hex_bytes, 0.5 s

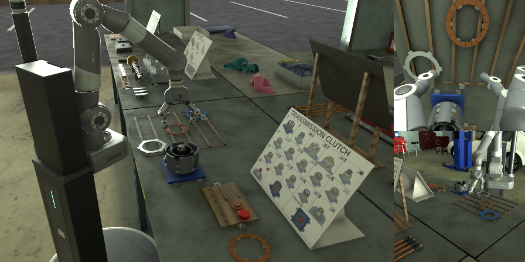R -84 652 1374, 1 100 -1, 96 -1 28, 98, tips 0 -62 176, 30 123 159, 0 59 178, -30 124 158. Base. Camera 1601, 0 45 89, 100 0 0

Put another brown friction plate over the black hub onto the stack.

CCF8CD9C58008008005A3800800800800800800800800800800800800800800800
